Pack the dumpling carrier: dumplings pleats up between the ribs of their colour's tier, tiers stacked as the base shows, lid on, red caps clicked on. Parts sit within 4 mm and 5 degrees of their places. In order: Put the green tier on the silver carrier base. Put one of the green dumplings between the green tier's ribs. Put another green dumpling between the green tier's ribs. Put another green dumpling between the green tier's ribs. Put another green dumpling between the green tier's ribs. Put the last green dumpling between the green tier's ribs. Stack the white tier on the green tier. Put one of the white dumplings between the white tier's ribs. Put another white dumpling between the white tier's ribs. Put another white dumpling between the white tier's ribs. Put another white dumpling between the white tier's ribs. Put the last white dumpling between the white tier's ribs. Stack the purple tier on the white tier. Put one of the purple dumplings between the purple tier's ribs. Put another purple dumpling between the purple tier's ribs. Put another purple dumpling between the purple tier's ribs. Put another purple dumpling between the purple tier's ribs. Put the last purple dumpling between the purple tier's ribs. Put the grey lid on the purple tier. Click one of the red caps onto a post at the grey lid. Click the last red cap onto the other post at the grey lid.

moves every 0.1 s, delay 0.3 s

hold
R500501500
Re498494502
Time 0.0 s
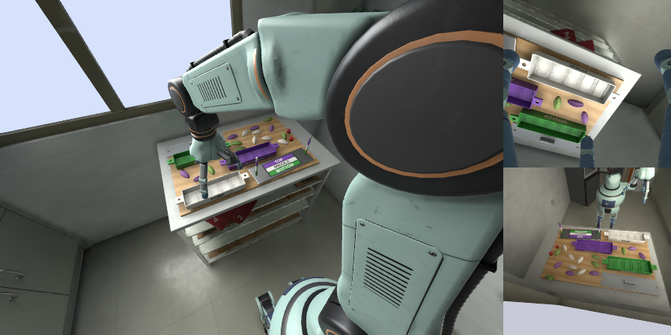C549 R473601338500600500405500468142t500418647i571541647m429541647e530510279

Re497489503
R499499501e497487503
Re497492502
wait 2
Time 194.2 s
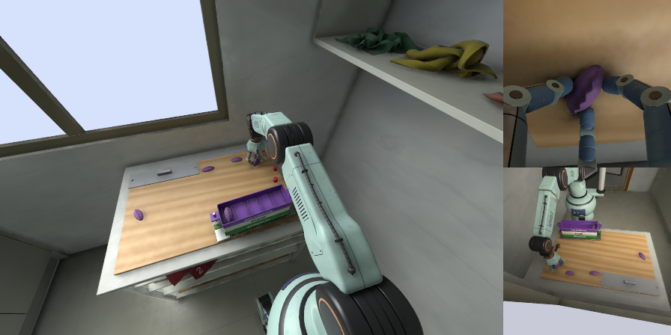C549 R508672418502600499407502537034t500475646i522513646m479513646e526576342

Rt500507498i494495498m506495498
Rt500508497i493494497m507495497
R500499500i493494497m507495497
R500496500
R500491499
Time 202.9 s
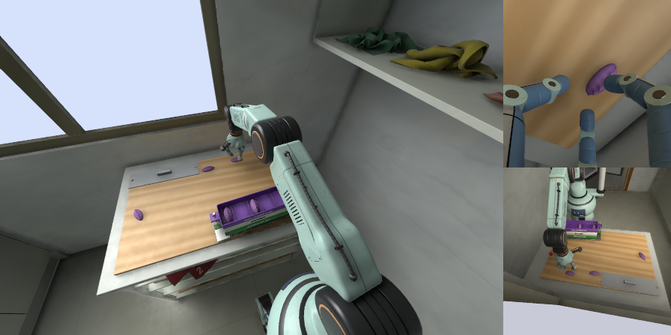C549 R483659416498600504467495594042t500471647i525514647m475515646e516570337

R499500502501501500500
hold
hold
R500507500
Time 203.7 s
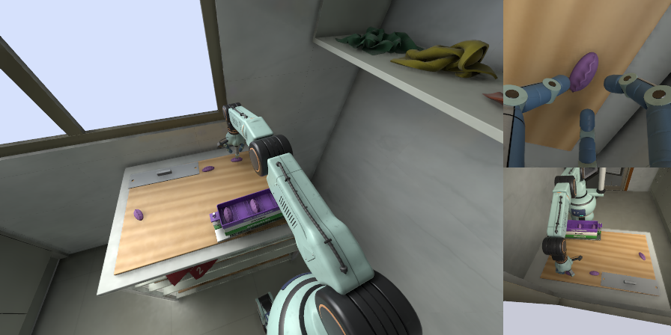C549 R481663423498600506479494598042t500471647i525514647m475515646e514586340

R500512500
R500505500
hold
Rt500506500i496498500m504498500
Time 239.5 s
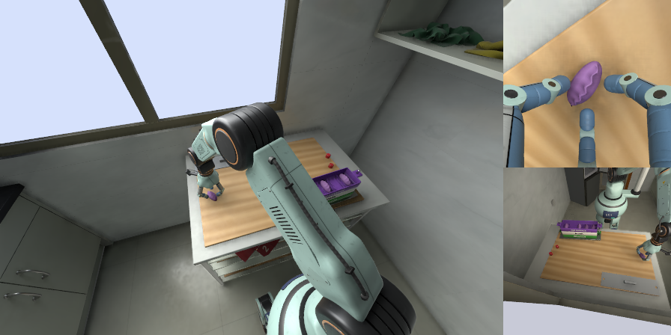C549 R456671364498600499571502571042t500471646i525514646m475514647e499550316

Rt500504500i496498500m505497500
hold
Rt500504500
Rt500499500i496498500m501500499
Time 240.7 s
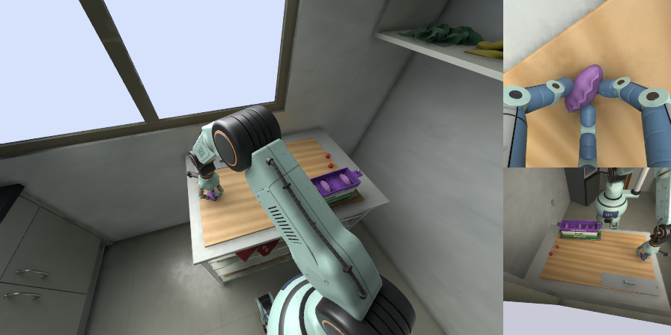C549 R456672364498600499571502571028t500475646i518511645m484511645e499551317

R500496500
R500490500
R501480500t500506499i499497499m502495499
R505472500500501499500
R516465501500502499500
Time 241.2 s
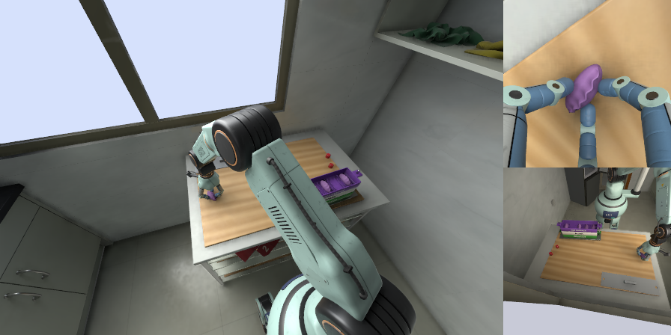C549 R456671363498600499571502571028t500476646i519511645m484511645e499550317

R529463500500503499500
R541469501500504499500
R550479501500504499500t500507497i499496499
R554486501500504498500
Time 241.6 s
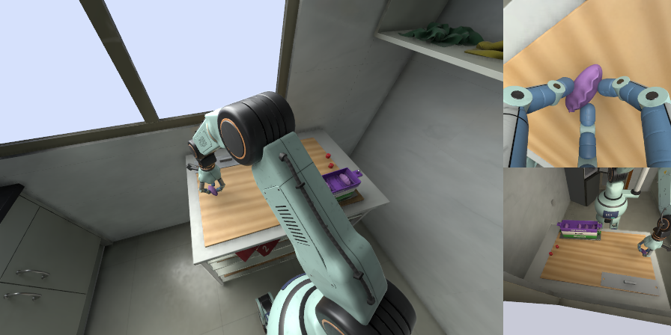C549 R461658364499600499572501569027t500476647i518511645m484510646e503543313

R555488501500505498500
R556489501500505498500
R555490501501505498500
R555490501501505498500
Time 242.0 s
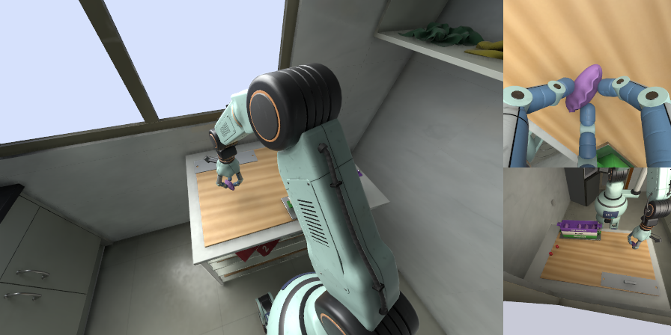C549 R486649364500600500577500564026t500477646i519510645m484510646e519528309

R554490501500505498500
R555490501500505498500
R555490501501505498500
R555490500501504498500
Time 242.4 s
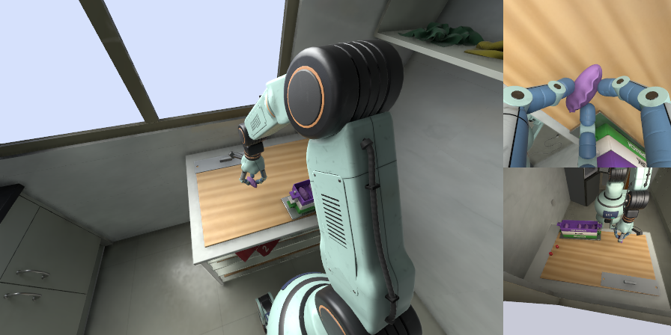C549 R510644364502600501582498558026t500477646i519510645m484510646e530522305

R555490500500504498500
R555490501500505498500
R554490501501505497500
R555490501501505497500
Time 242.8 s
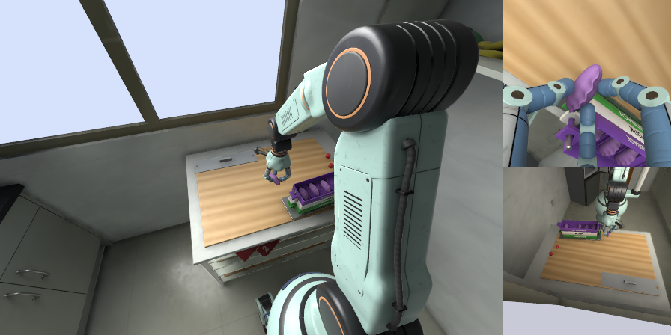C549 R534640364504600501585496552026t500477646i519510645m484510646e540517301

R556490501501505498500i500497500m501495499
R556490501501505498500
R556490501501505498500
R555490501501505498500
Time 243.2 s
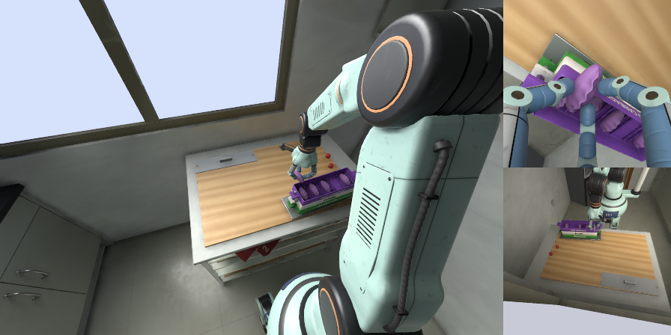C549 R558636364506600502589493545026t500477646i519510645m484510646e549515299

R555493501501505498500
R551502501500504498500
R544512501500504498500
R529526501
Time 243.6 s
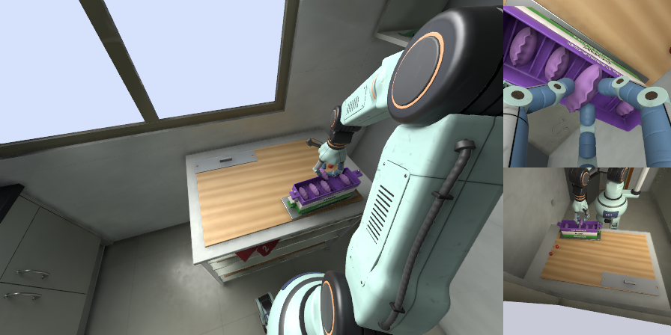C549 R582632364508600503592491538026t500477646i519510646m484510646e557515298

R514534501501501499500
R504531500
R500521500
R499511500
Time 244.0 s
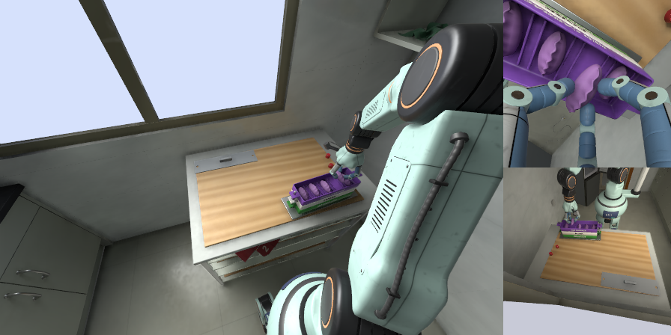C549 R595641364510599503593490535026t500477646i519510646m484510646e563520305

hold
hold
hold
R500504500501500500500t500505498i499497499
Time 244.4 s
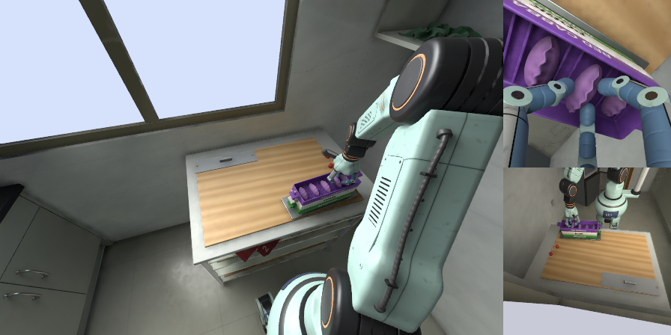C549 R596647364510599504593489535026t500477646i519510646m484510646e565522308

R501508500502499500500t500504498m500496498
R501506500t500503499i500499500m499497500
Rt500503499i501499500m499498500
Rt500502499i502500500m499499500
Rt500502500m499499500
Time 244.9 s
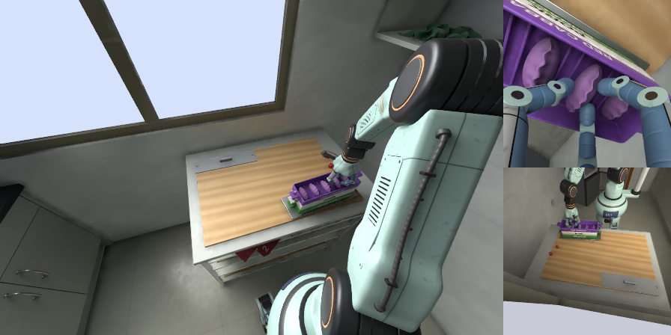C549 R596649364510599505593489535027t500476646i519510646m484510646e565523308

Ri499500500
Rt500500501i499501500m501501500
Ri500501500m500501500
R500500501500499500500m501501500
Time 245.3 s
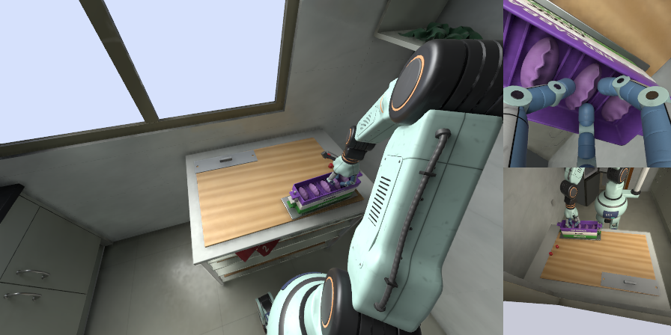C549 R596649364510599505593489535027t500478646i520510646m482509646e565523308

R500501501499497500500
Rt500499500m499501500
Rt500498501i502501501m497502501
Rt500497500i503501501m495502500
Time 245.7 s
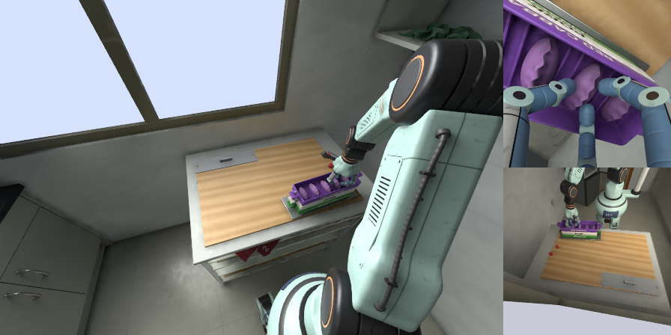C549 R596649365510599505592489536027t500478646i519511646m483510646e565523309

hold
Rt500496500i504501501m497501500
R499500500t500497501
R500497500t500497501i505502501m497501501
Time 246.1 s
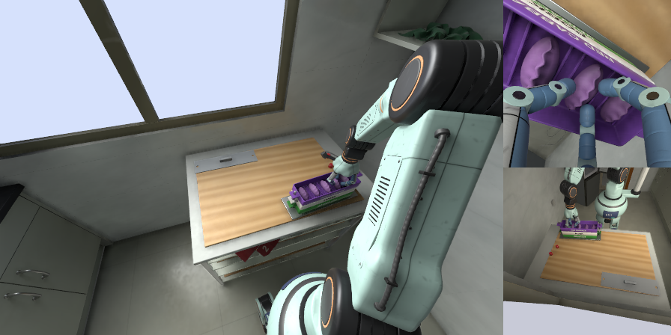C549 R596649365510599505592489538030t500477646i519512646m480512646e565523309

R500492501t500499500m497501501
R500487501t500501500i505501501m497501501
R500484500i501500501
R500485500i499499500m500500501
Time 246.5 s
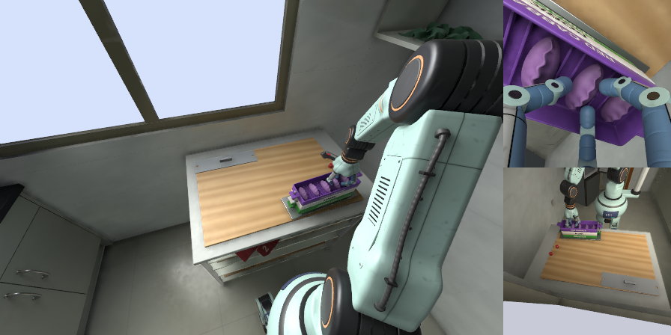C549 R596648365510599505592489538034t500474647i521513646m479512646e565522308

R500490499m501500500
R500495500
hold
R500500500i499500500
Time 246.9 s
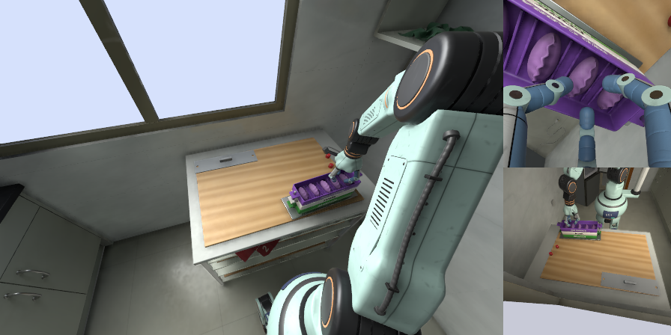C549 R596642365510599505592489538036t500475647i523513647m477513647e563520305

hold
hold
R498500499500502501500
R495500498501506501500
R490500497501511501500
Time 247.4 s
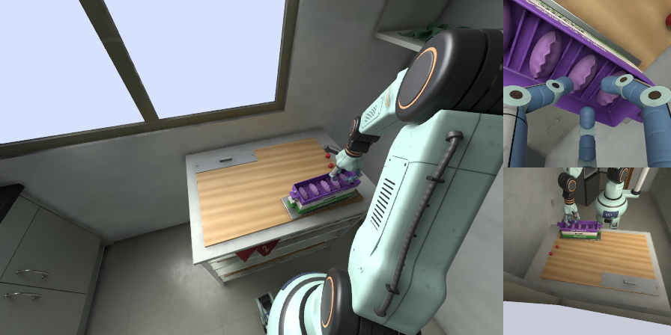C549 R596641365510599505592489538035t500475647i522512647m478513647e563520304

R487500496500514502500
R485500495500517503500
R483500495501519503500
R483500494500519502500
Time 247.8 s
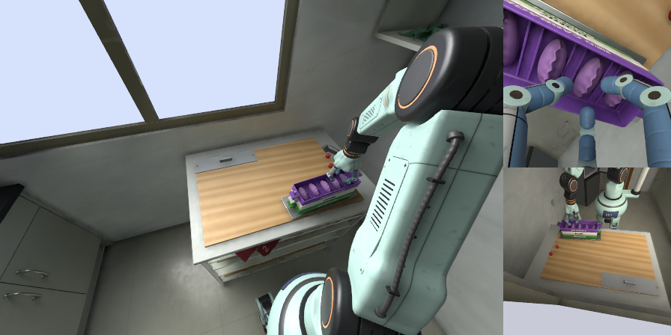C549 R593641364509599505596490527035t500475647i522512647m478513647e562519304

R483500494500518502500
R483500495500518502500
R484500495500519502500
R483500494500519503500
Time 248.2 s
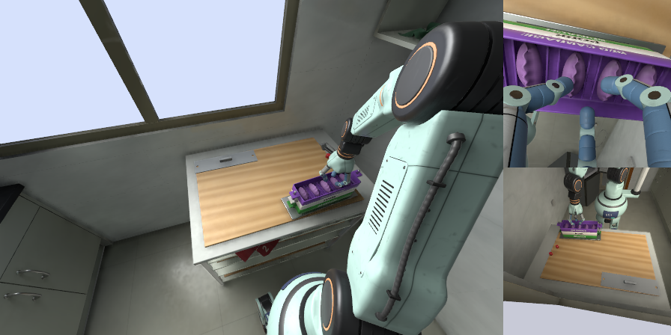C549 R584641361506600503600494496035t500475647i522512647m478513647e559518302

R483500494500519503500
R483499494499519502500
R484499495499519502500
R485500495500518502500
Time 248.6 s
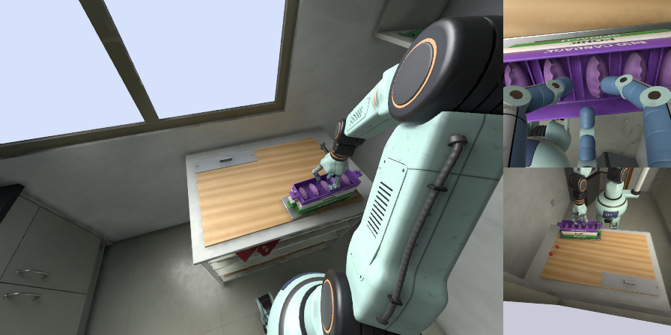C549 R578641359503600502596497471035t500475647i522512647m478513647e557517301

R486501495500516502500
R489500497499511501500
R493499498499507501500
R497500499500504501500
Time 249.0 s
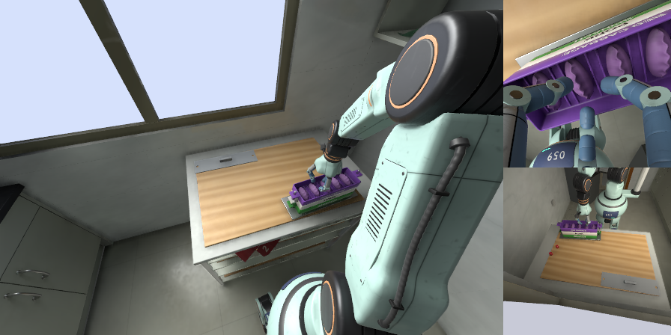C549 R571641356501600501584500446035t500475647i522512647m478513647e555516299

hold
R500500500500500500500
hold
hold
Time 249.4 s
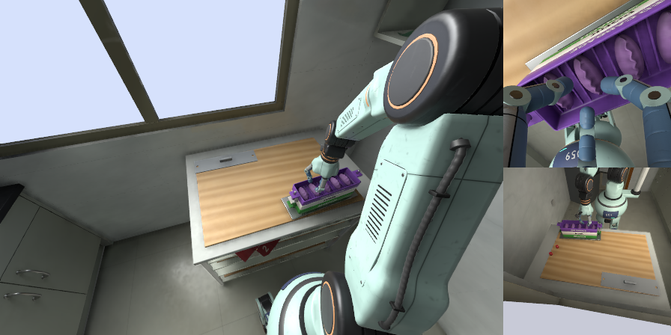C549 R568641356500600500578500438035t500475647i522512647m478513647e554515298

R500502501498498499500
R500504501497497498500
R500506501496496498500
R500508501496496499500
R500510501497498499500
R500511500
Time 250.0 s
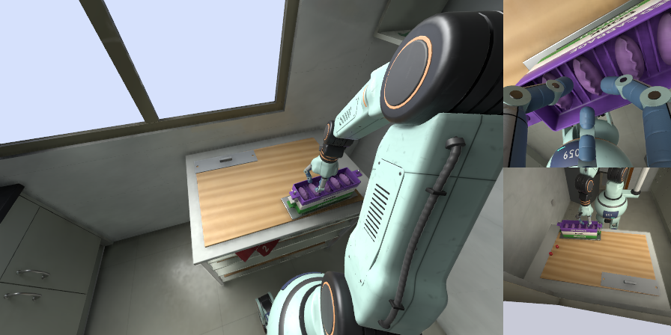C549 R568642356501600498580498439035t500475647i522512647m478513647e554516300

R500511500
R500509500
R500506500
hold
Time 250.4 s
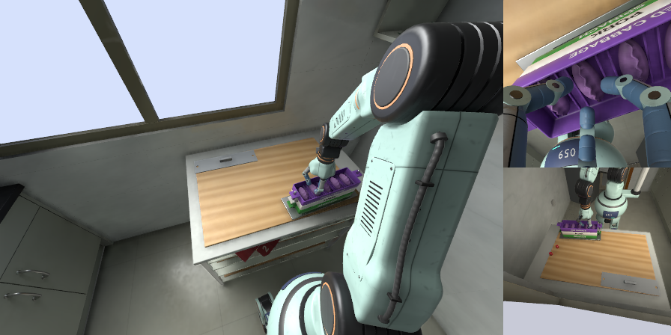C549 R568646356503600493581494442035t500475647i522512647m478513647e554519304

hold
Rt500505500i495497500m505497500
hold
Rt500505500i495497500
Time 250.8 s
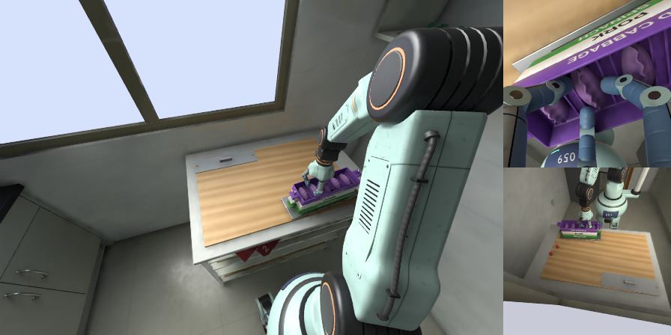C549 R568649356503600494581494442035t500475647i522512647m478513647e554520306

Rt500505500i495497500m501499500
Rt500505500i495497500
Rt500503500i499500500
Rt500502498i496498497m504498498
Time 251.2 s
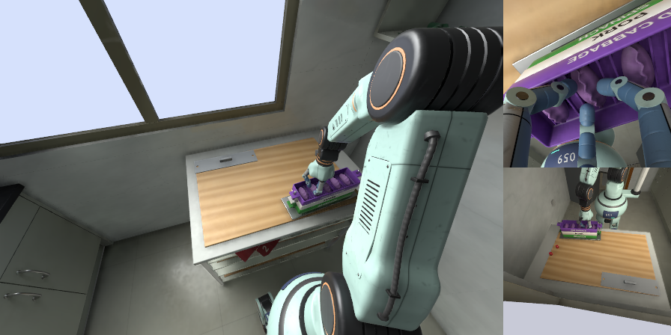C549 R568649356503600494581494442025t500480647i518510647m482511647e554520306

Ri496497497
Rt500501499
hold
hold
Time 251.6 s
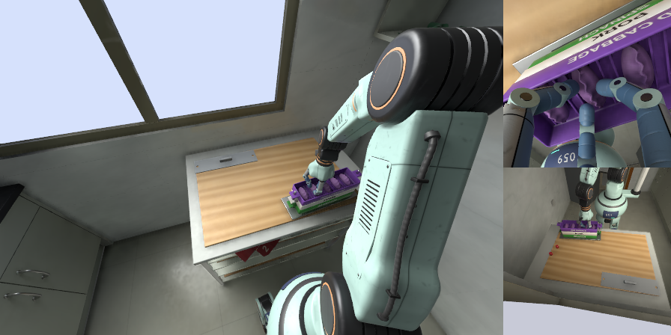C549 R568649356503600494581494442023t500482646i517510647m482510647e554520306

R500501500500501500500
R500501499500502500500
R501501498500503500500
R501501498500503500500
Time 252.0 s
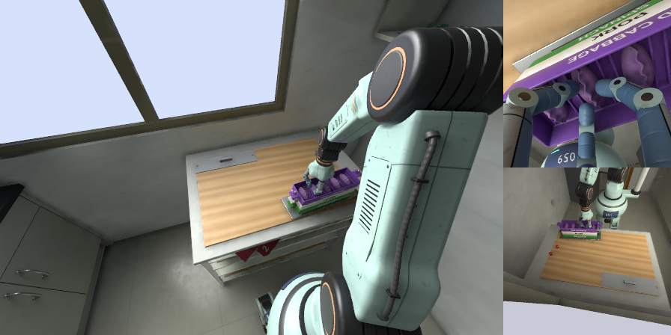C549 R568649356503600494581494442022t500482646i517509647m483509646e554520306

R501500499500503500500
R501500499
R501501499500501499500t500500499i498499499m501500500
Rt500497500i501501500m498502501
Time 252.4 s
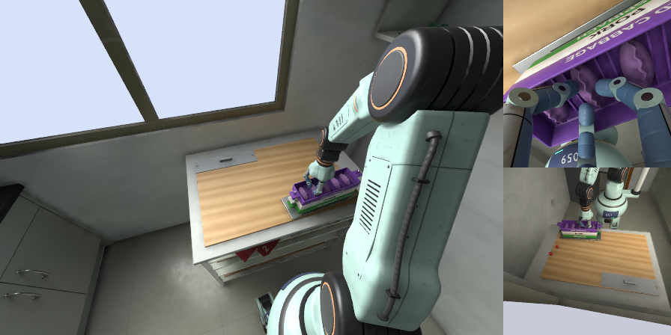C549 R569649355503600494579494439022t500481646i517509647m483509646e554520306

Rt500495500i504503500m496503501
hold
R500500500
R500499500
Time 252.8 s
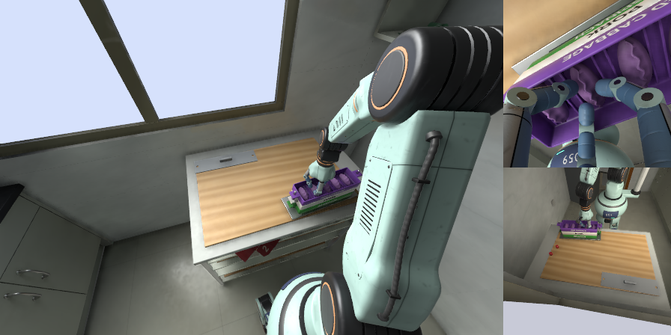C549 R569649355503600494578493438025t500479646i518510647m482510646e554520306

R500493500
R500487500
R500484500
R500484500
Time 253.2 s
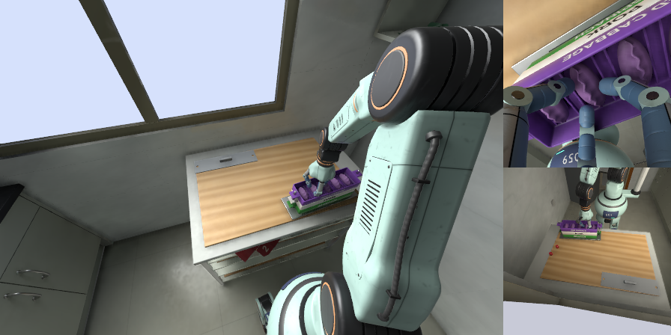C549 R569648355503600494578493438031t500476646i520512647m480511647e554519305

R500491500
hold
hold
R501500501500498501500t500499500i501501500m499501500
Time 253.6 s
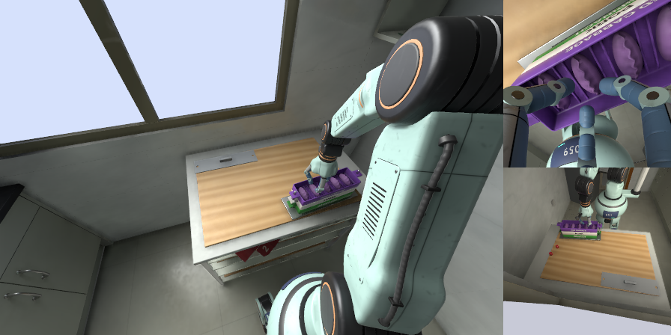C549 R569642355503600494578493438031t500476646i520512647m480512647e554517301

R502499501500495501500
R505499502500490500500
R506499502500486500500t500499500
R507499502500483501500
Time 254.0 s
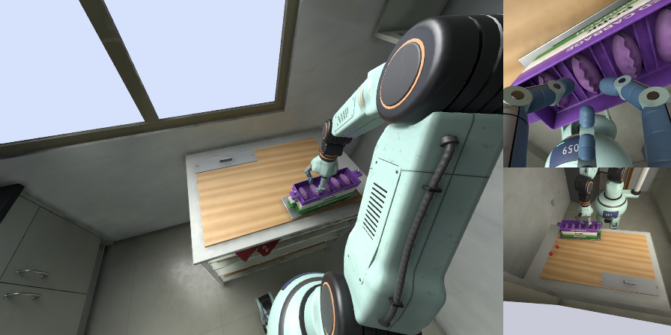C549 R569642355503600494580494441032t500476646i521512647m479512647e554517301

R508499503501482501500
R508499503501482501500
R508499503500481501500
R508499503500481501500
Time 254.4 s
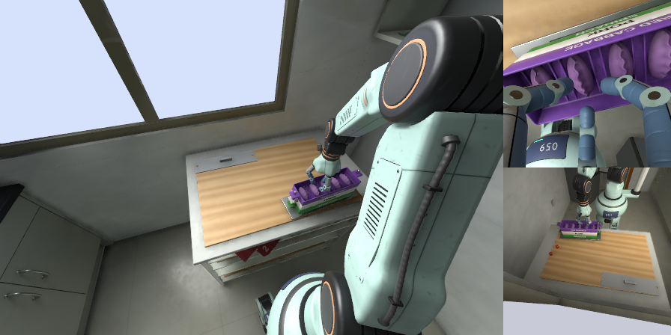C549 R572641356503600495592495462034t500475646i521513647m479512647e555517301

R508499503500481501500
R508499503501481501500
R508499502501482500500
R508498502500482500500
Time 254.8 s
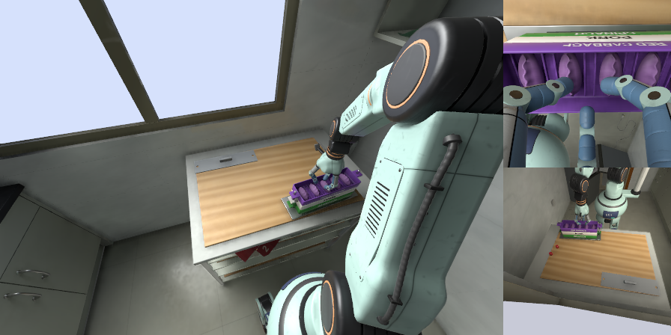C549 R576641358503600496599497489034t500475646i521513647m479512647e556517301

R508498503500481500500
R508499503500481500500
R508500503500482500500
R508499503501482501500
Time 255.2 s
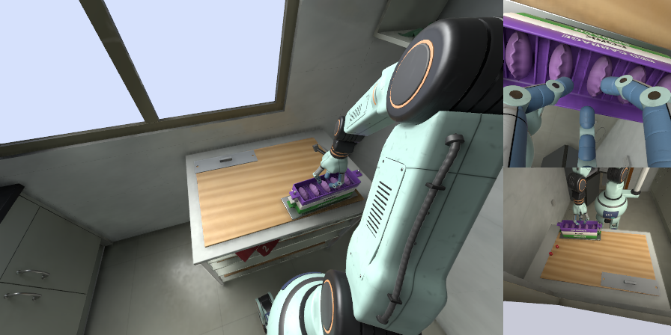C549 R579640359504600498598497518034t500475646i521513647m479512647e558517301

R508499503501481501500
R508499503500481500500
R508499503500481499500
R508499503500482500500
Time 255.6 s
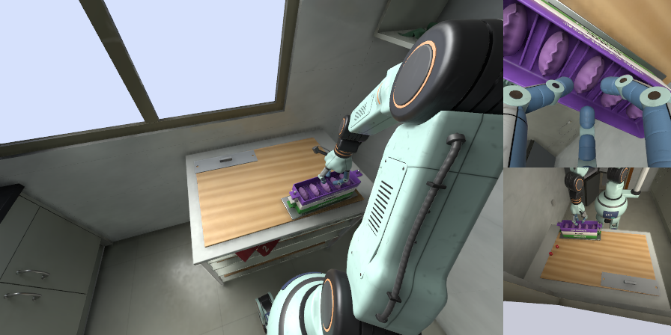C549 R583640360503600499590498544034t500475646i521513647m479512647e559518302

R508499503500481500500
R508499503501481500500
R508498503501482500500
R508498502500482499500
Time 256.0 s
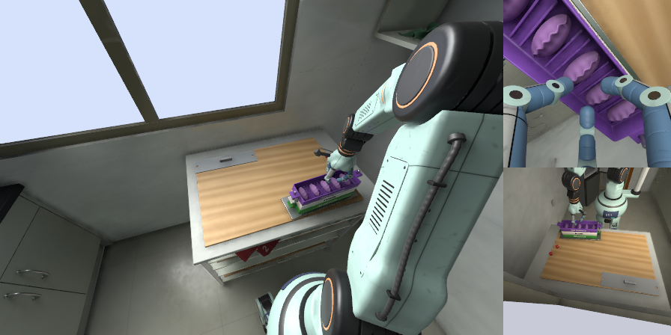C549 R586639361503600500573497568034t500475646i521513647m479512647e561518302

R508499503500481499500
R508500503500481500500
R508499503500482500500
R508499503501482499500
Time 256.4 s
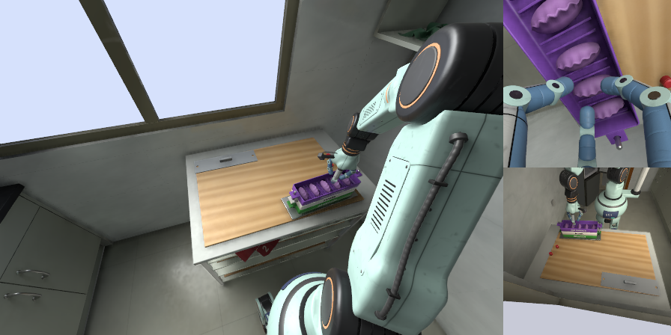C549 R589639363504600502554497584034t500475646i521513647m479512647e562518302

R508499503501481499500
R508499502500481499500
R508499503500482499500
R508499503500482499500
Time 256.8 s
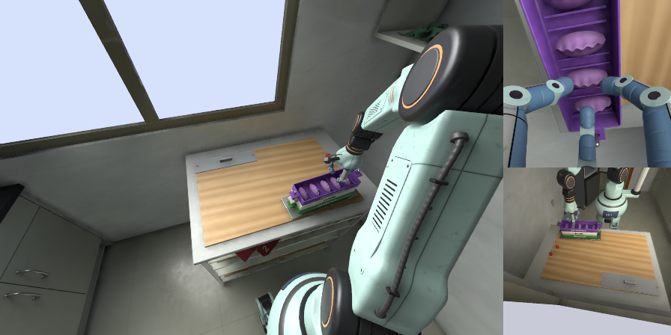C549 R593638364504600504525496597034t500475646i521513647m479512647e563519303

R508499503500481499500
R508499503500481499500
R508499503501482499500
R508499503501482499500
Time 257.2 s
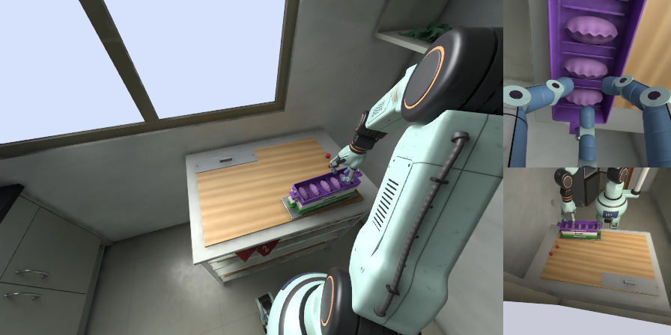C549 R597638365504600504497496600034t500475646i521513647m479512647e565519303

R508499502500481499500
R508499502500481499500
R508499503500482498500
R508499503500482498500
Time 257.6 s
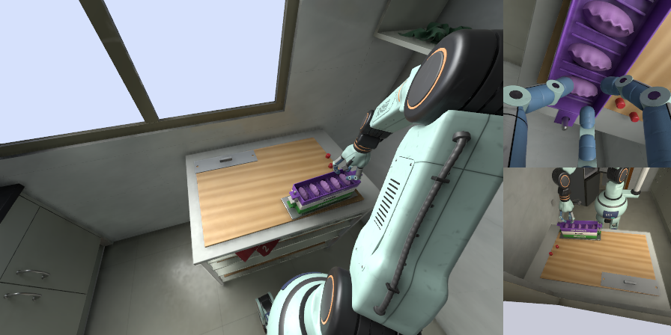C549 R600637366504600506473495596034t500475646i521513647m479512647e566520304

R507499503500482499500
R508499503500481499500
R508500503500481498500
R507503503501483498500
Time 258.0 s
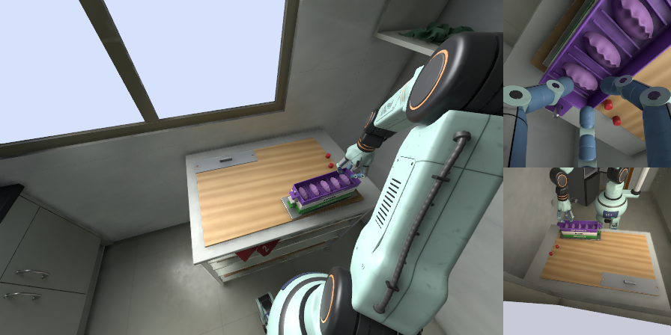C549 R604637368504600507447496585034t500475646i521513647m479512647e568520304

R506506502501486499500
R504510501500491499500
R502512500500495499500
R501508500500498500500
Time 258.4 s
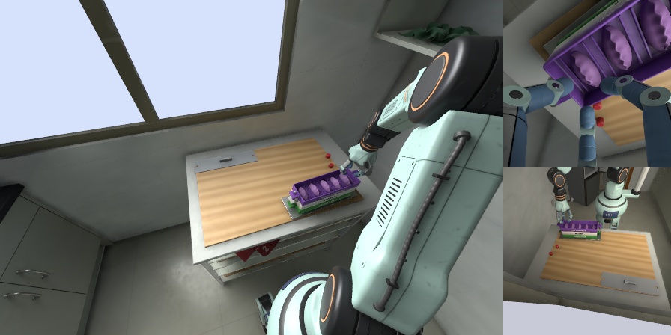C549 R607638369504600509426497568034t500475646i521513647m479512647e569521305

R501502500500499500500
R500500500
hold
R499499500
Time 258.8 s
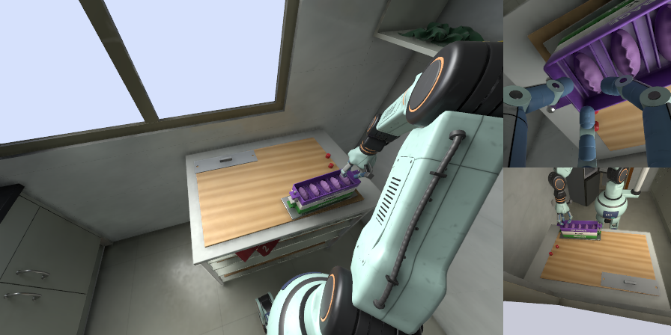C549 R608641369504600509422498562034t500475646i521513647m479512647e571523307

R496495502500501500500
R491491504
R478492508500503501500
R465496512501505501500
